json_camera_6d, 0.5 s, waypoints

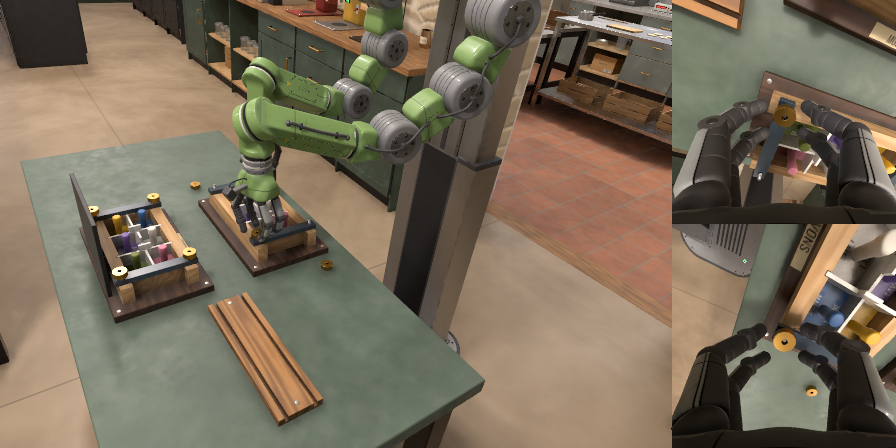R -202 -146 1286, -9 83 55, -48 45 -75, 36, tips 19 -26 147, 18 26 147, -18 25 146, -18 -25 146. L -173 11 1050, -8 83 55, -78 -40 48, 36, tips 18 26 147, 18 -26 147, -18 -25 147, -18 25 147. Base. Camera 697, 9 -83 -55
{"right": {"position": [-0.202, -0.146, 1.286], "rotation": [0.872, 0.331, -0.361, -0.481, 0.449, -0.753], "gripper": 0.036, "thumb": [0.019, -0.026, 0.147], "index": [0.018, 0.026, 0.147], "middle": [-0.018, 0.025, 0.146], "ring": [-0.018, -0.025, 0.146]}, "left": {"position": [-0.173, 0.011, 1.050], "rotation": [-0.616, 0.391, -0.684, -0.784, -0.395, 0.479], "gripper": 0.036, "thumb": [0.018, 0.026, 0.147], "index": [0.018, -0.026, 0.147], "middle": [-0.018, -0.025, 0.147], "ring": [-0.018, 0.025, 0.147]}, "base": [0.000, 0.000, 0.000]}

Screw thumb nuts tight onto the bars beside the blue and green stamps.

{"right": {"position": [-0.200, -0.145, 1.284], "rotation": [0.819, -0.249, 0.517, 0.567, 0.495, -0.659], "gripper": 0.036, "thumb": [0.019, -0.026, 0.146], "index": [0.018, 0.027, 0.147], "middle": [-0.018, 0.025, 0.146], "ring": [-0.018, -0.026, 0.146]}, "left": {"position": [-0.174, 0.011, 1.048], "rotation": [0.441, 0.527, -0.726, -0.893, 0.182, -0.411], "gripper": 0.036, "thumb": [0.018, 0.026, 0.147], "index": [0.018, -0.026, 0.147], "middle": [-0.018, -0.026, 0.147], "ring": [-0.018, 0.026, 0.147]}, "base": [0.000, 0.000, 0.000]}
